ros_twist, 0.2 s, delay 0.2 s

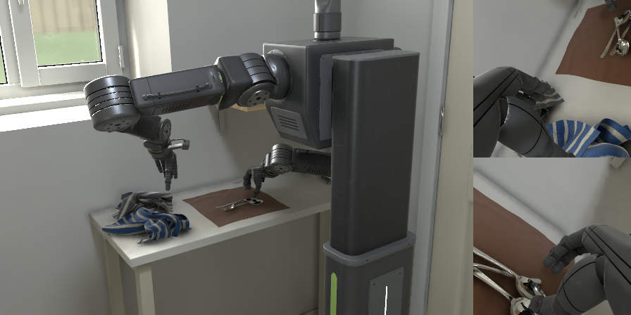R 422 -16 844, 28 8 -96, 96 -10 27, 34, tips 12 16 104, 20 62 105, 6 63 105, -8 34 55, -18 33 50. L 382 281 951, 0 0 -100, -82 57 0, 81, tips 13 10 103, 18 -89 104, 3 -90 105, -11 -90 102, -24 -88 86. Base. Camera -877 833 1420, 82 -50 -29, -53 -85 -3

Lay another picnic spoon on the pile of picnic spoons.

right_twist: {linear: {x: 0.114, y: -0.118, z: -0.001}, angular: {x: -0.12, y: 0.02, z: 0.09}}
right_gripper: {position: 0.034}
right_thumb: {thumb_x: 0.000, thumb_y: 0.000, thumb_z: 0.000}
right_index: {index_x: 0.000, index_y: 0.000, index_z: 0.000}
right_middle: {middle_x: 0.000, middle_y: 0.000, middle_z: 0.000}
right_ring: {ring_x: 0.000, ring_y: 0.000, ring_z: 0.000}
right_little: {little_x: 0.000, little_y: 0.000, little_z: 0.000}
left_twist: {linear: {x: 0.000, y: 0.000, z: 0.000}, angular: {x: 0.00, y: 0.00, z: 0.00}}
left_gripper: {position: 0.081}
left_thumb: {thumb_x: 0.000, thumb_y: 0.000, thumb_z: 0.000}
left_index: {index_x: 0.000, index_y: 0.000, index_z: 0.000}
left_middle: {middle_x: 0.000, middle_y: 0.000, middle_z: 0.000}
left_ring: {ring_x: 0.000, ring_y: 0.000, ring_z: 0.000}
left_little: {little_x: 0.000, little_y: 0.000, little_z: 0.000}
cmd_vel: {linear: {x: 0.000, y: 0.000}, angular: {z: 0.00}}
